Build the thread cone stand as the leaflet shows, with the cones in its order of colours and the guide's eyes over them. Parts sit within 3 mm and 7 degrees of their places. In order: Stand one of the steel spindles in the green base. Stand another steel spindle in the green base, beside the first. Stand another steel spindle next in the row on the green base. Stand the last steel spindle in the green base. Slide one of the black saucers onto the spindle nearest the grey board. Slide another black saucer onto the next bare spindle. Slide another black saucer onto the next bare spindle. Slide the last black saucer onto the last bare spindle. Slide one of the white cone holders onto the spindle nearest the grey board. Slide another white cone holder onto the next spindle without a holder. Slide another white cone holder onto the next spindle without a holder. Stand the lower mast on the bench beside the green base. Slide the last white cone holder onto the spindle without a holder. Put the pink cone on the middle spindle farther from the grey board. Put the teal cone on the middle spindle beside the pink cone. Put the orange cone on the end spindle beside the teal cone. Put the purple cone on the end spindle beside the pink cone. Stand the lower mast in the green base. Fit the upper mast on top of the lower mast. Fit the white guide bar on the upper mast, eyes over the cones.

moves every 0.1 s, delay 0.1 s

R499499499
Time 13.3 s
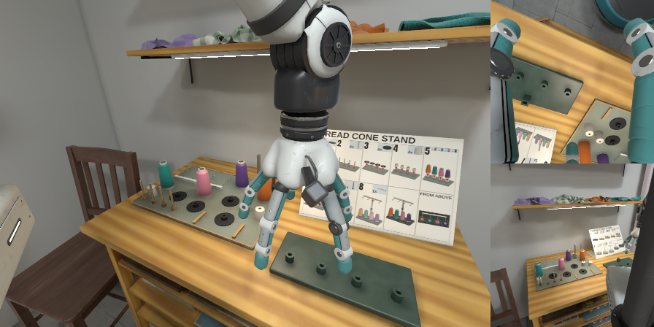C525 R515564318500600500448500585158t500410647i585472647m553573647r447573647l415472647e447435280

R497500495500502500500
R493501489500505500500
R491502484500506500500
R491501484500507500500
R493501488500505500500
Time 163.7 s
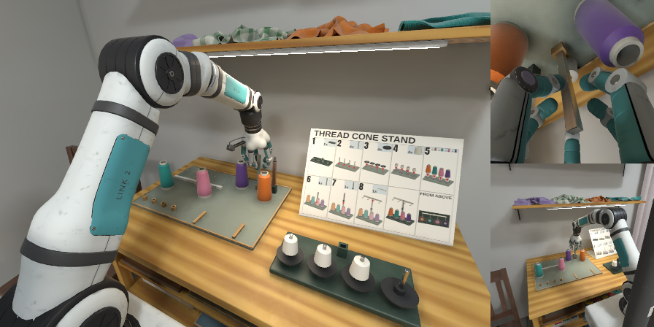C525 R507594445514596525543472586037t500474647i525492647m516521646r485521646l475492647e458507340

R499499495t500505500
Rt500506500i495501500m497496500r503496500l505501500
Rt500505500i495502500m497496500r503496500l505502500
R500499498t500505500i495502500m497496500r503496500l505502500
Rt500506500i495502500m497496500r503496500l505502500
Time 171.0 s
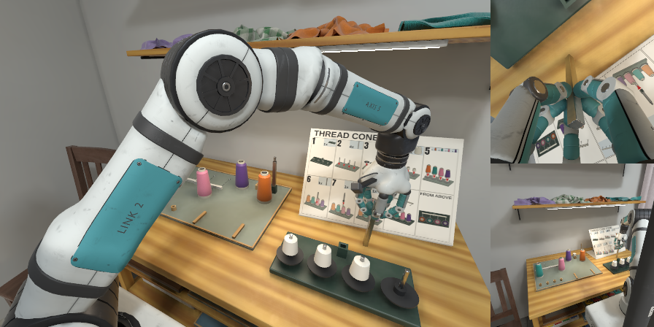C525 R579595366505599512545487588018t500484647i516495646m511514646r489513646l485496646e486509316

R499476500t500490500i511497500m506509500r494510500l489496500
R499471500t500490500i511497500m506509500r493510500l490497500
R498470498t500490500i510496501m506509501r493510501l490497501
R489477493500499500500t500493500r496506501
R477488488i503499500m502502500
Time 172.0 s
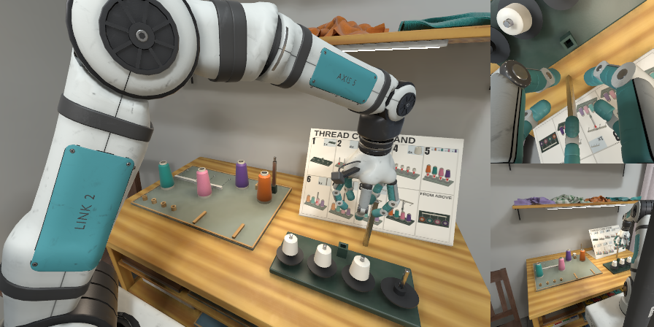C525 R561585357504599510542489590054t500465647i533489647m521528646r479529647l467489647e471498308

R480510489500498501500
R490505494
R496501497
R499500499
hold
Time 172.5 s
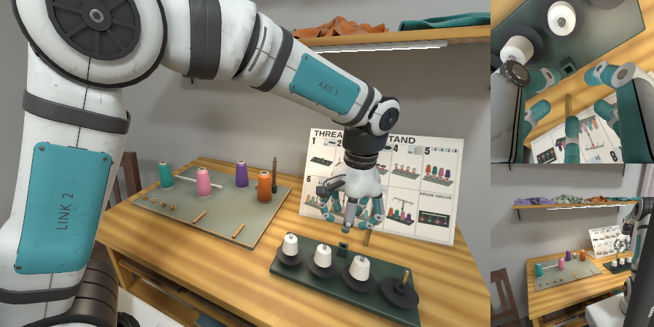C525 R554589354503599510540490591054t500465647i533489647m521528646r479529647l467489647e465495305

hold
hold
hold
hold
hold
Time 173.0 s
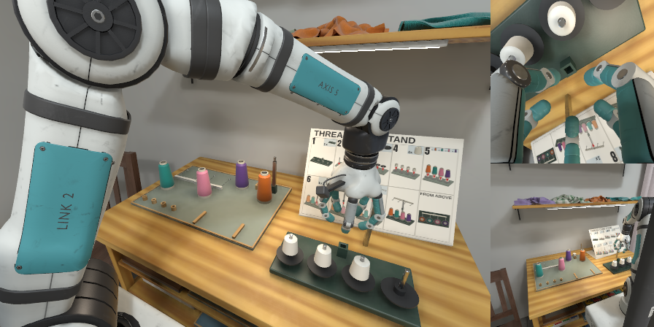C525 R554590354503599510540490591054t500465647i533489647m521528646r479529647l467489647e465495305

R500498499
R500494499e501496501
R499487499e501489501
R499480499e500482500
R499475500e500479500
R500474500e500478500
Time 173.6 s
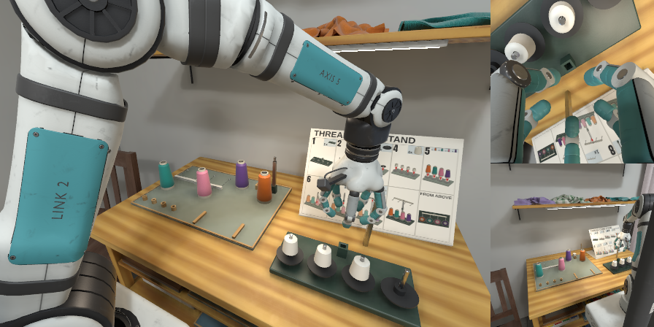C525 R554584354503599510540490591054t500465647i533489647m521528646r479529647l467489647e465491305

R500475499e500479500
R499479499e501480500
R499479499e500480500
R499480499e501480501
R500479499e501480500
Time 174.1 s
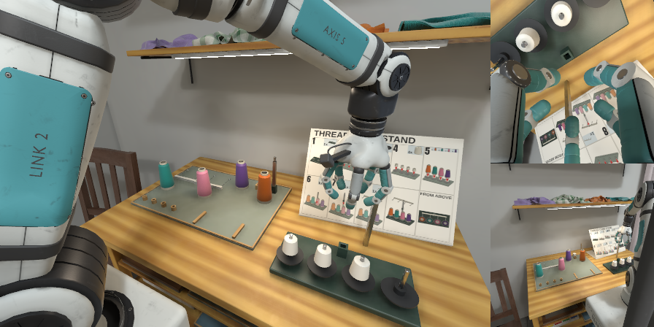C525 R554572354503599510540490591054t500465647i533489647m521528646r479529647l467489647e465480305

R500480499e501480501
R499479499e501480501
R499481499e501480501
R499485499e502480501
R499492499e502488501
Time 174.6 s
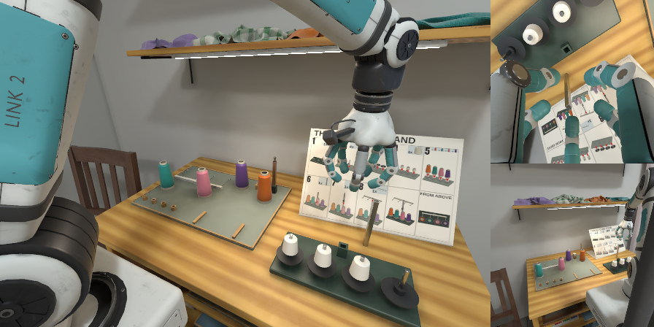C525 R554561354503599510540490591054t500465647i533489647m521528646r479529647l467489647e465469305

hold
hold
hold
hold
R501498507504499501500
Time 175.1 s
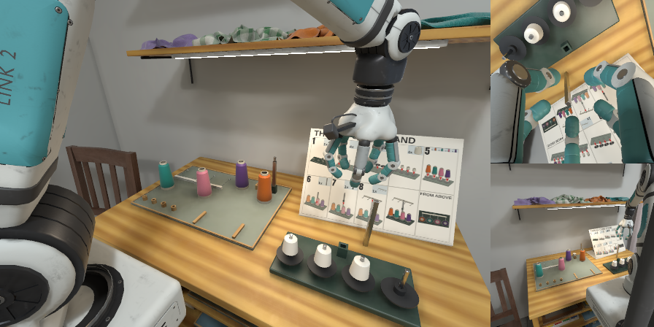C525 R554560354503599510540490591054t500465647i533489647m521528646r479529647l467489647e465466305

R502497516509497502500
R504496524513495503500
R505495529516495504500
R505494532517494504500
R505494533518494505500
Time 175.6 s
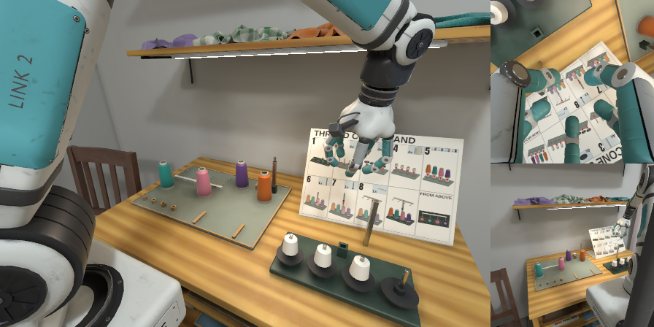C525 R556558366496595530535473590054t500465647i533489647m521528646r479529647l467489647e469467307

R504494532518495506500
R504495532518495506500
R504494532518495505500
R504494532518495506500
R503494533518495507500
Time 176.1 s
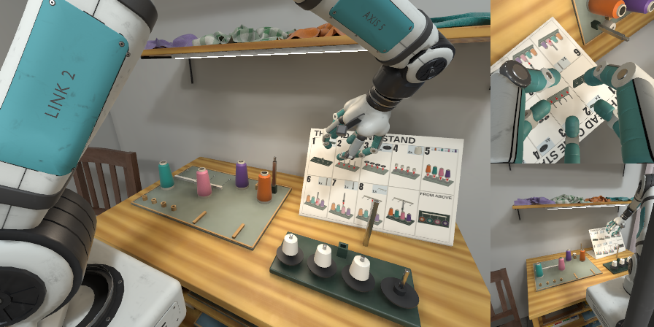C525 R558555385483580557531449581054t500465647i533489647m521528646r479529647l467489647e479473310

R502494534517495507500
R501492538517496507500
R499491542517496508500
R498490546516497508500
R498488550515498508500
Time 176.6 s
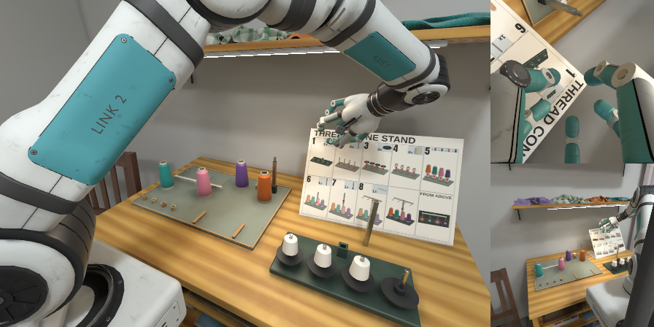C525 R558551407467556576533431565054t500465647i533489647m521528646r479529647l467489647e490483317

R496487552513498507500
R494488552511499507500
R492489552509499507500
R490491552507499506500
R485497551504498506500
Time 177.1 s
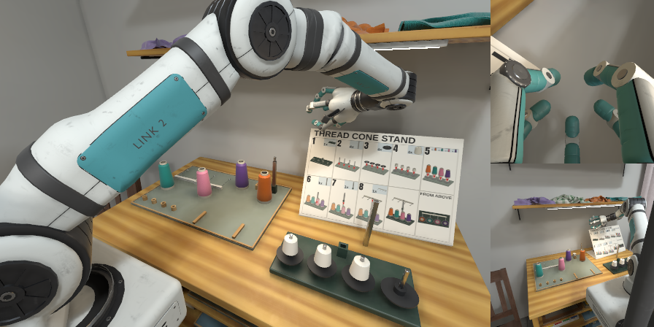C525 R556544435458535584541425552054t500465647i533489647m521528646r479529647l467489647e497496329

R480503549501497505500
R476513545496496503500
R474520538492495500500
R479523528488496497500
R486522518485497493500
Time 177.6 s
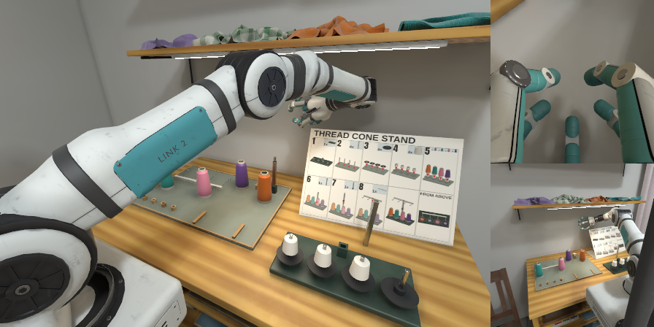C525 R544551459450538578540431560054t500465647i533489647m521528646r479529647l467489647e498513343

R491520511484498491500
R493518507484500490500
R494518504484500489500
R492518502484500489500
R489521502484501490500
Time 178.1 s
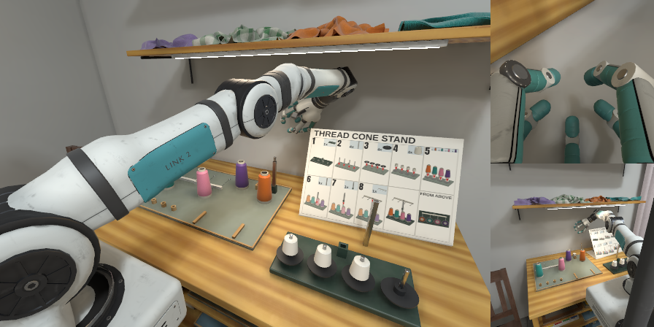C525 R540563464458567561528446579054t500465647i533489647m521528646r479529647l467489647e496524352

R485522501484501490500
R481525500484500490500
R478526499484500490500
R475528496483501491500
R473529494483501491500
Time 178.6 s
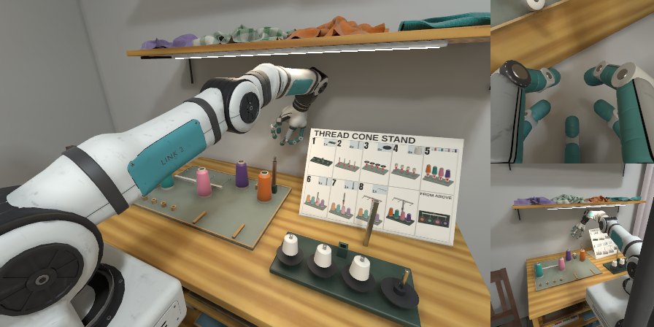C525 R532577464473588538521467592054t500465647i533489647m521528646r479529647l467489647e488523358

R473530491483500492500
R473530488483499492500
R474531483483499492500
R476529479483498493500
R481524478485498494500
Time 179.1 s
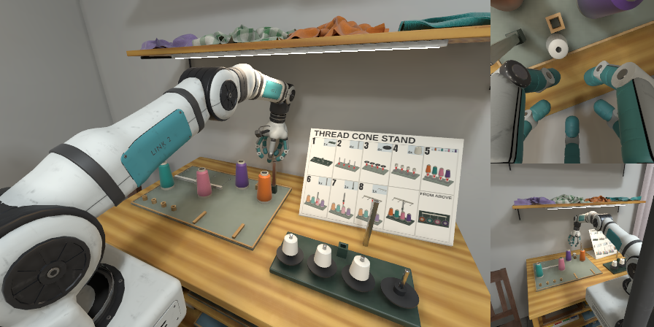C525 R518595458487599508517494598054t500465647i533489647m521528646r479529647l467489647e478518364

R486518481489498495500
R493509488494499497500
hold
R500499498
hold
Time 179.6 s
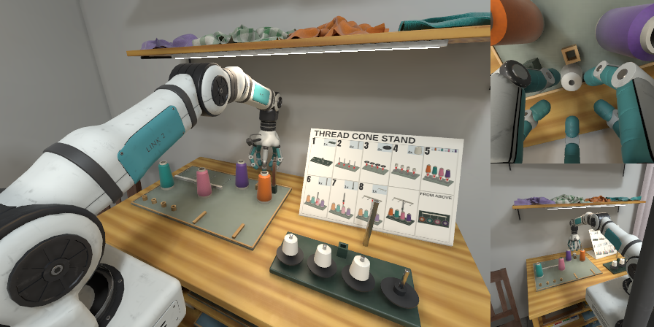C525 R513601451493600494515507599054t500465647i533489647m521528646r479529647l467489647e473517365

R500500498t500502500i498500500m499499500r501498500l502501500
R500508498t500505500i495501500m497497500r503496500l505502500
R500518498t500505500r503496500
R500525499t500505500i495502500m497496500r503496500l505501500
R500526499t500505500i495502500m497496500r503496500l505501500
R500521498t500505500i495502500m497496500r503496500l505501500
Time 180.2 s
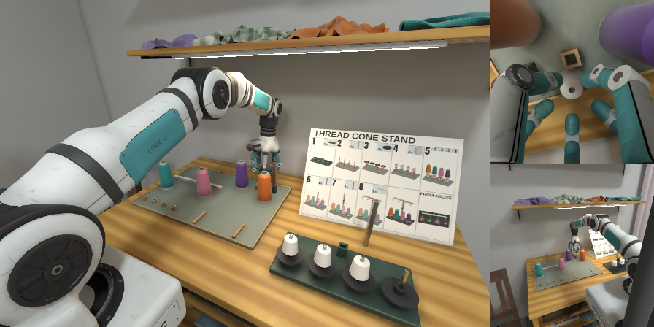C525 R513608451493600494515507599045t500471647i528491647m518525646r482525647l471491647e473519366

R500513498t500505500i495502500m497496500r503496500l505502500
R500506499t500505500i495502500m497496500r503496500l505502500
Rt500505500i495502500m497496500r503496500l505502500
Rt500501500i495502500m497496500r504495500l506502500
Rt500502499i497501499m499498499r502497499l503501499
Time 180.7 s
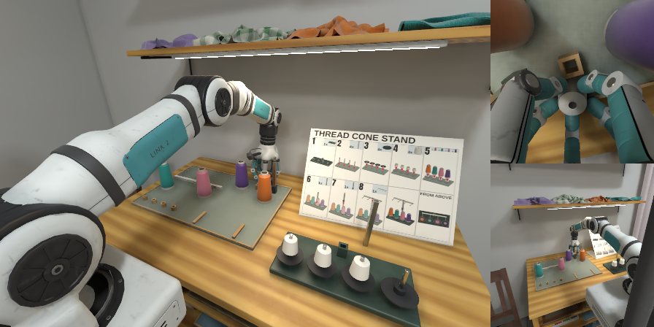C525 R513615451493600494515507599031t500478647i522493647m514520647r486520647l478493647e474522367

Rt500505497i493502496m496495496r505494496l507502496
Rt500508496i490503494m494492495r506491494l510503494
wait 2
Rt500506497
R501498498m495493496
R502498498
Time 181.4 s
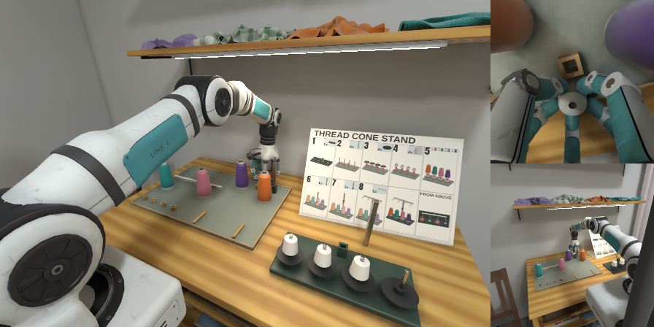C525 R513615451493600494515507599029t500479646i521493646m514518646r486519647l479493647e474522367

hold
hold
R500499498
hold
R500498499
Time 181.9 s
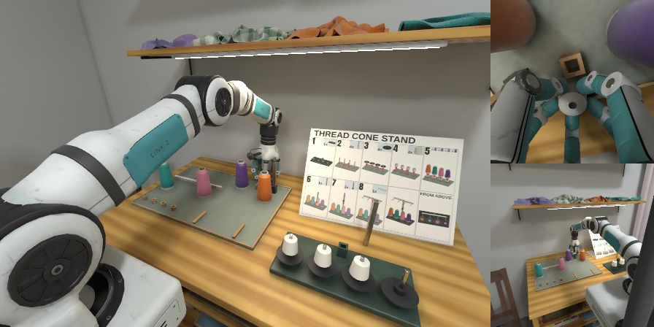C525 R513615451493600494515507599029t500479646i521493646m514518646r486519647l479493647e474522367

R500493499
R500487499500500501500
R500480501502501504500
R501476503505502507500
R501474505508503511500
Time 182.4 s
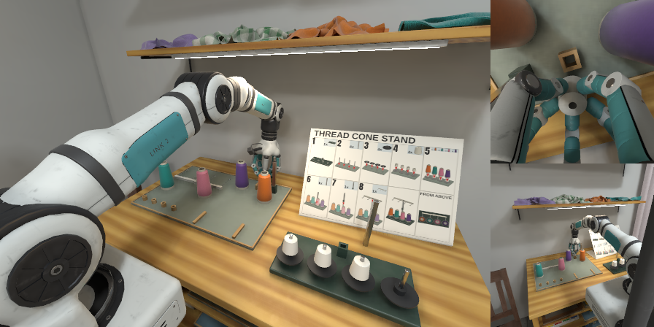C525 R513609452489599496516506599029t500479646i521493646m514518646r486519647l479493647e474521366

R501474507510504514500
R502475506511504516500
R502476505512504516500
R503476503512504515500
R504477500513505514500
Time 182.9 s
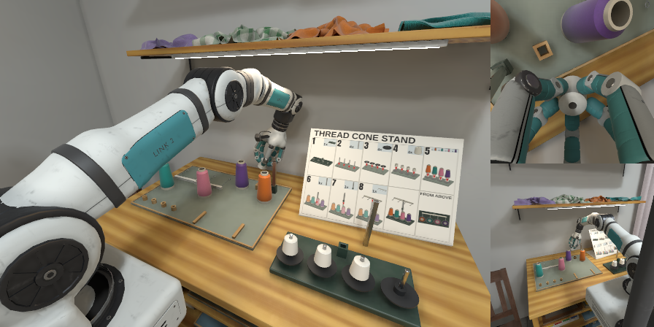C525 R513596456464592516523492597029t500479646i521493646m514518646r486519647l479493647e481519362

R505477496513505513500
R506475491514506513500
R509474481514507511500
R514473470514507509500
R517473459512507504500
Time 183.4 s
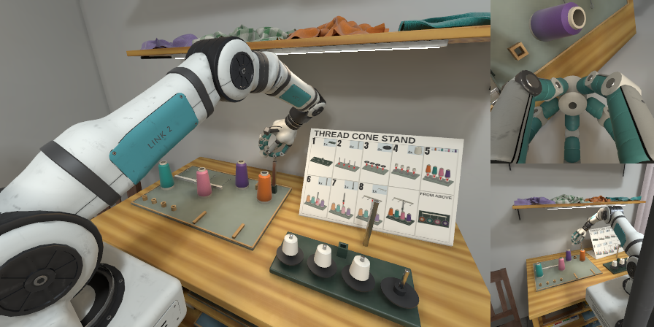C525 R517583452449575542537475589029t500479646i521493646m514518646r486519647l479493647e486507352

R519477452508507500500
R519481449504506497500
R520485449502506496500
R522487450501505494500
R524488450499505493500
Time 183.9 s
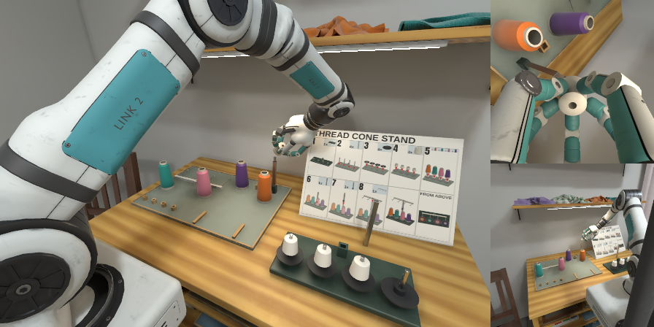C525 R528572427457570557547464580029t500479646i521493646m514518646r486519647l479493647e484487333

R526490451497505493500t500506498r506492495l509504495
R528492452496504494500
R531495454495504494500
R533498455493504493500
R531502455491504493500
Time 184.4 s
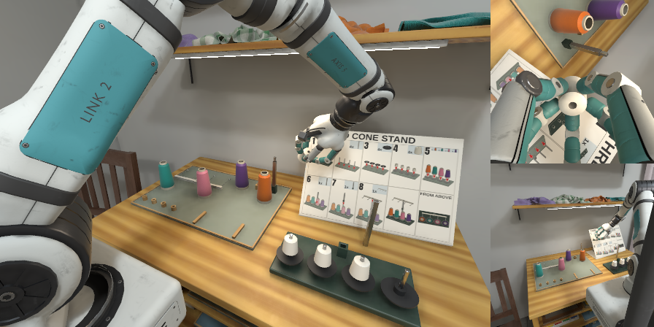C525 R544568401471578556549462579029t500479647i521493646m514518646r486519647l479493647e482478320

R529506454490503493500
R527509453490502493500
R524511452489502494500
R521512451488502494500
R520513451488501495500
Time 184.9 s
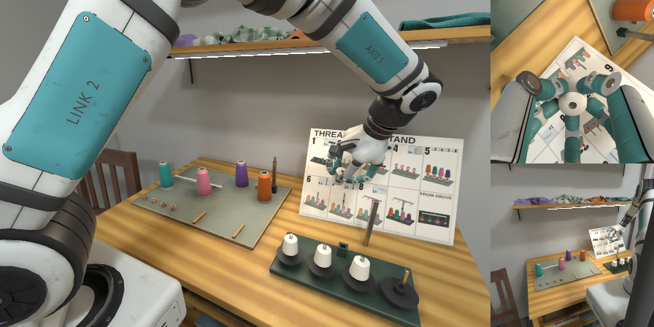C525 R559574376483589541549471582029t500479647i521493646m514518646r486519647l479493647e484477313

R518513450487500496500
R517513449486500496500
R515513449486499496500
R513514449486499497500
R511516449485499498500
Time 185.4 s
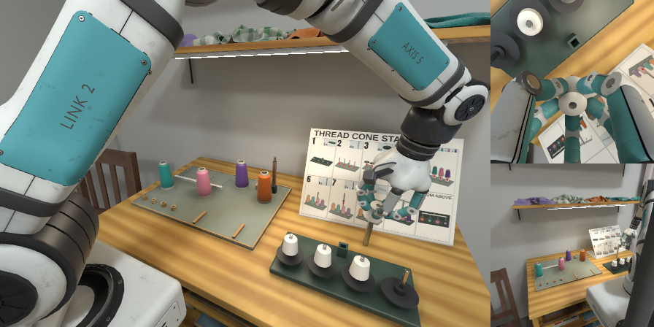C525 R569581348490598519547488587029t500479647i521493646m514518646r486519647l479493647e487478308

R510517451485498499500
R507514458487498499500t500506497m494494497
R505510467490499499500
R501506482
R499502494
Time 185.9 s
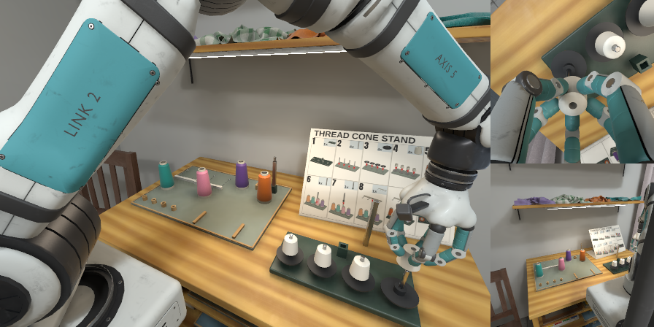C525 R574589325492600497545506589029t500479646i521494646m513519646r486519647l479493646e491480305

hold
hold
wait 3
R498499501
hold
hold
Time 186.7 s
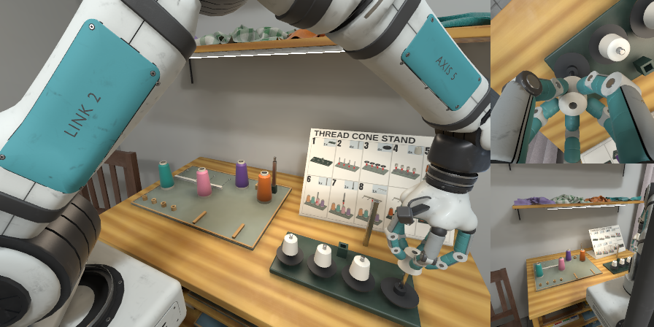C525 R574589325492600497545506589029t500479646i521494646m513519647r486519647l479493646e491480305

hold
R498501499
R497503498
R497505498m494493495r506491495l509503496
R498505499
R499507499
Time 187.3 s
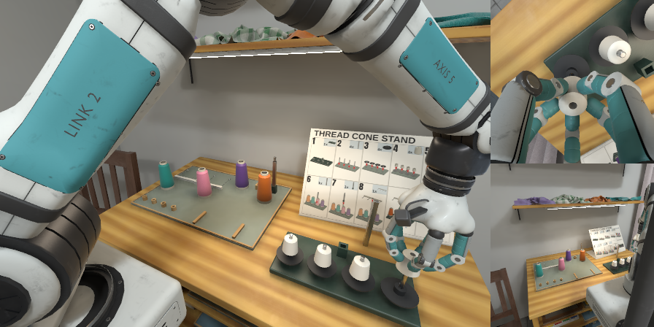C525 R573591325492600497545506589029t500479646i521494646m513519646r486519647l479493646e491480305

R499509499
R499513499
R499516500501500499500
R499517500
R499516499
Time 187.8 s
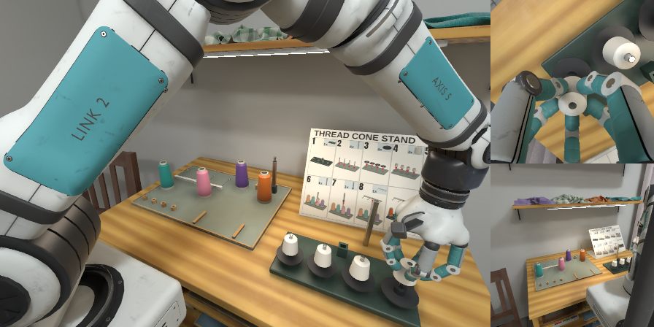C525 R573597325492600497545506589029t500479646i520494646m513519646r486519647l479493647e494482306

R499512499500500500500
R499508500
Rm495493497
hold
hold
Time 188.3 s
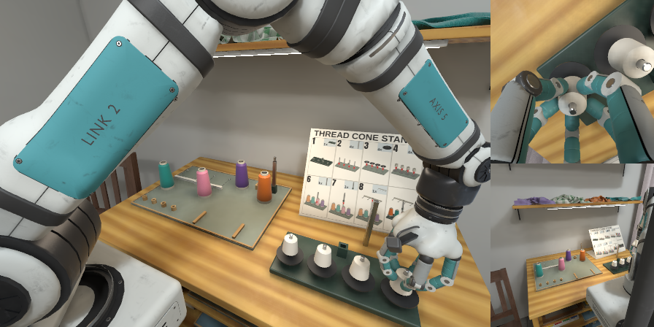C525 R574604325492600498545506589029t500479646i520494646m513519646r486519647l479493647e496485306

R498499499t500503499i495501498m497496498r503496498l505502498
R498500499t500499500i499500500m500500499r500499500l501500500
R499499499i501500500m500501500r500501500l499500500
Rm500501500r500501500
R499498499t500499500i501500500m500501500r500501500l499500500
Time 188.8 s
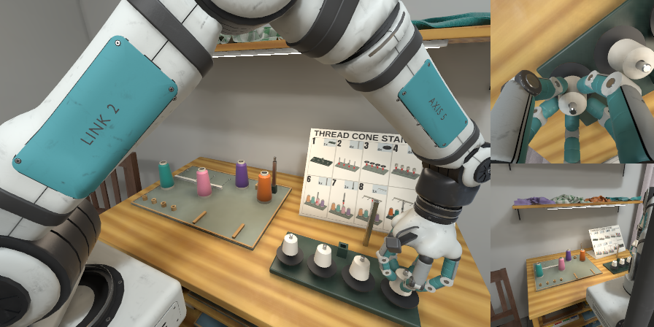C525 R573604325492600498545506589032t500478647i522493647m514520646r485520647l478493647e496484306

R499496500m501501500r499501500
R499491500t500495500i505498500m503504500r497504500l495498500
R499485500t500491500i508497500m505507500r495506500l492497500
R499477499t500489500i511496500m507509500r494508500l490497500
R496471500t500489500i511496500m507510500r494509499l489497499
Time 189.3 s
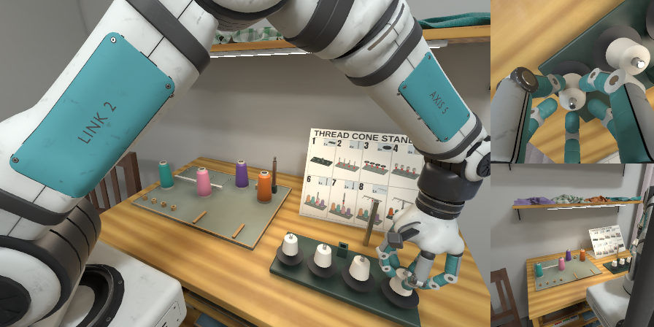C525 R573600325492600498545506589041t500472647i526492647m517524646r483524647l473491647e495483306

R484471507t500490500i510496500m507509501r494508500l490497500
R471476514m504505500r496505500
R467483516i504499500m502502500r498502500
R472490513
R484495507
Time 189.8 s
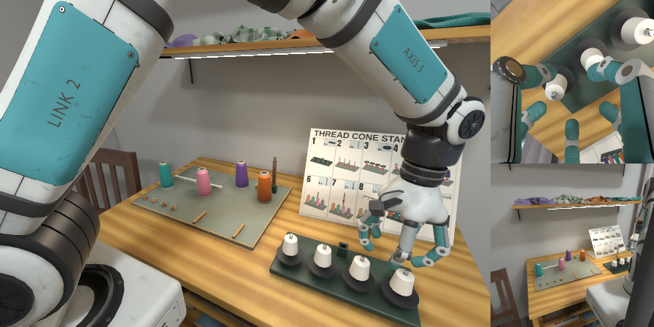C525 R564588330493600498545505589067t500459647i539487647m525534647r476533647l461488647e484475306

R494498502
hold
hold
hold
hold
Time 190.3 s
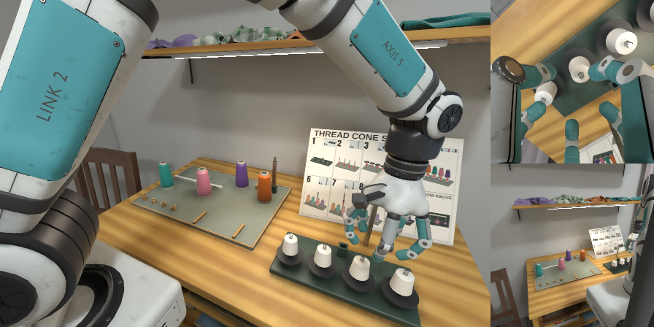C525 R560587332492600498545506589067t500459647i539487647m525534647r475533647l461488647e481473306

B496502500
B485507500
B471514500
B460520500
B455522501
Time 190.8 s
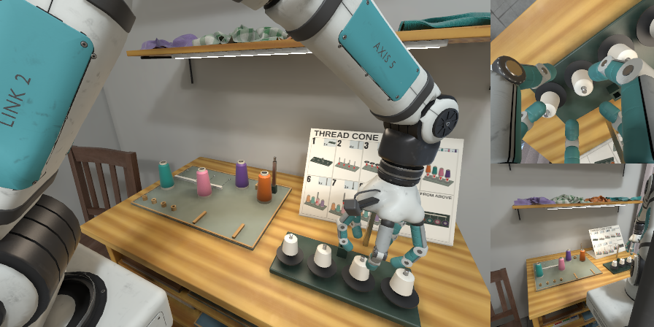C525 R553587326492600498545506589067t500459647i539487647m525534647r475533647l461488647e475473302

B458520501
B469515500
B485508500
hold
hold
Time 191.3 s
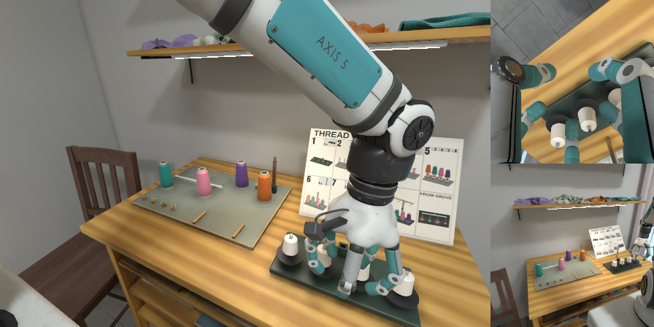C525 R537586315493600498545505589067t500459647i539487647m525534647r475533647l461488647e459473290

hold
hold
hold
hold
hold
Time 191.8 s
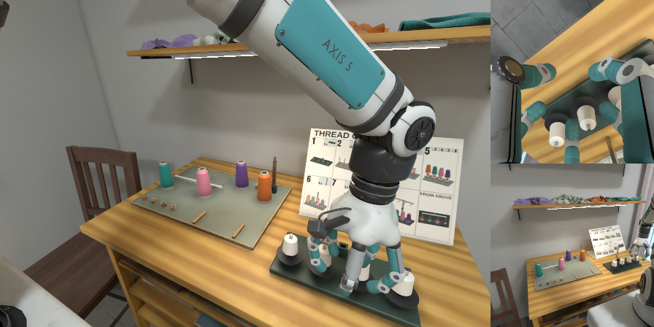C525 R538587316492600498545506589067t500459647i539487647m525534647r475533647l461488647e460473290

hold
R491499511
R482499523
R474499534500500499500
R470499541
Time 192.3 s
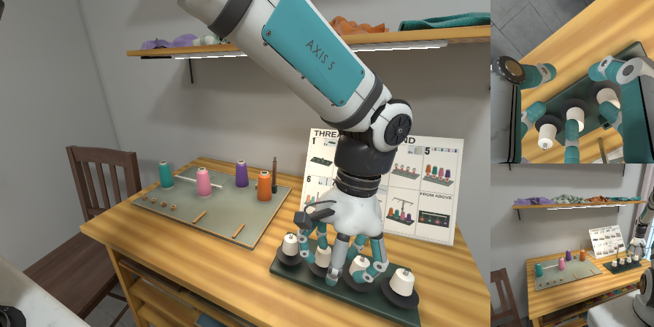C525 R534587323492600498545506589067t500459647i539487647m525534647r475533647l461488647e458472292

R467499545501500499500
R467499545501500499500
R467499545
R467500545
R467499545501500499500
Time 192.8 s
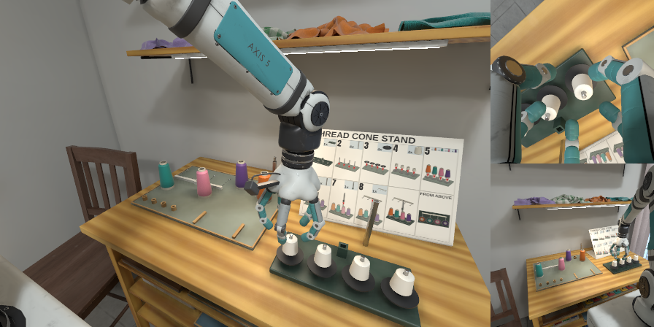C525 R516587347494600498545505589067t500459647i539487647m525534647r475533647l461488647e450470298

R468499544
R468499544
R468499545501500500500
R467500545501500499500
R467500544
